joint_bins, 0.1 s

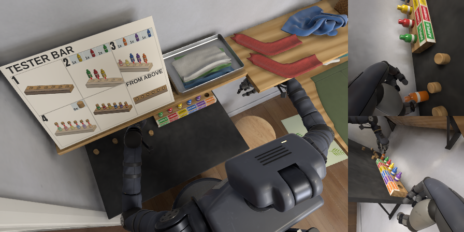R joints 1 52 6 81 118 -74 -73, 469 -386 73, 16 50 -85, 52 69 50, 10, tips 15 29 124, 15 65 125, 6 43 74, -10 40 66, -21 39 60. L joints 19 26 -21 110 26 -67 -42, 581 188 75, 52 30 -80, -50 87 0, 22, tips 15 -21 124, 15 -73 125, 6 -44 74, -10 -40 66, -21 -39 60. Torso joints 672. Base. Camera 98 219 1085, 38 -20 -90, -47 -88 0

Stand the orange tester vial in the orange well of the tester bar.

128 128 128 128 128 128 128 27 128 128 128 128 128 128 128 128 128 128 128 128 128 128 128 129 128 128 121 130 133 125 58 128 128 128 128 128 128 128 128 128 128 128 128 128 128 128 128 128 128 128
